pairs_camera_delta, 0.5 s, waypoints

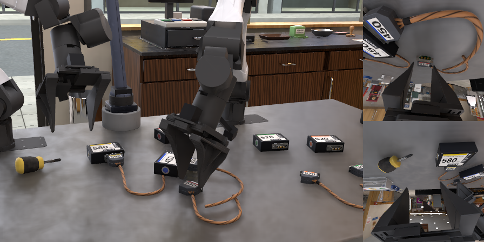R -221 9 891, 23 91 -34, 86 -2 51, 75. L 21 104 818, -40 91 -10, 73 26 -63, 45. Camera 385, 3 -95 -32

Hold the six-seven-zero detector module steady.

R: position x=+57 y=+13 z=-9 rotation rx=+13.4 ry=-33.7 rz=+9.3 | L: position x=+13 y=-55 z=+67 rotation rx=+15.6 ry=-16.9 rz=-2.2 grip=+30
